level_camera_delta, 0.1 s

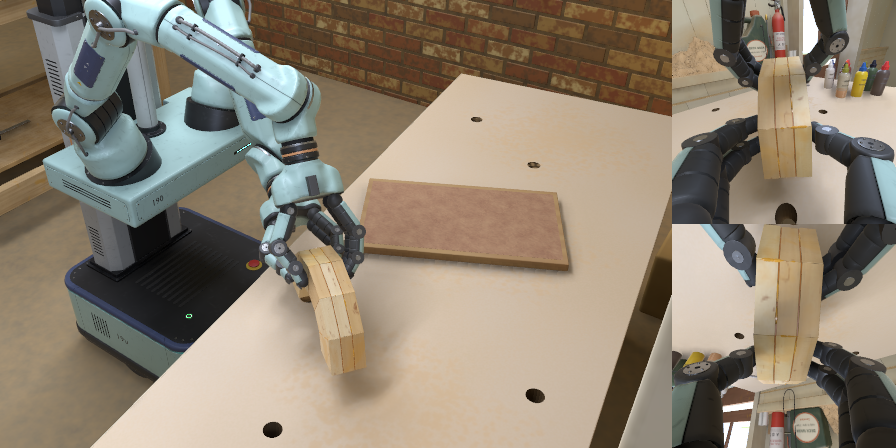R -25 735 900, 20 84 -50, 95 -3 33, 51, tips 0 -39 177, 15 34 178, -15 34 178. L -50 794 978, 30 24 -92, -95 0 -31, 51, tips 0 39 176, 15 -34 178, -15 -34 178. Camera 900, 0 58 81, 100 1 0

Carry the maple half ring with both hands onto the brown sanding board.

R534494545500489500485t500527492i500479495m500479495 L527496542500490500485t500474492i500522494m500522494
